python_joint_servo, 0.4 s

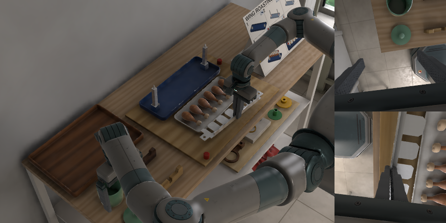R joints 80 33 -94 121 -102 87 2, 487 -114 65, -1 0 -100, 100 -8 -1, 4. L joints -24 110 21 109 106 -80 26, 479 523 242, 0 0 -100, 0 -100 0, 128. Torso joints 754. Base. Camera -166 1007 1415, 47 -51 -72, -75 -66 -3
right.servo_j([1.399, 0.584, -1.634, 2.105, -1.773, 1.510, 0.043])
right.gripper.move(0.004)
left.servo_j([-0.418, 1.914, 0.372, 1.910, 1.846, -1.405, 0.451])
left.gripper.move(0.128)
torso.move(0.754)
base.move(0.000, 0.000, 0.000)

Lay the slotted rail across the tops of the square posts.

right.servo_j([1.493, 0.548, -1.547, 1.846, -1.640, 1.567, 0.163])
right.gripper.move(0.000)
left.servo_j([-0.416, 1.913, 0.372, 1.911, 1.846, -1.406, 0.451])
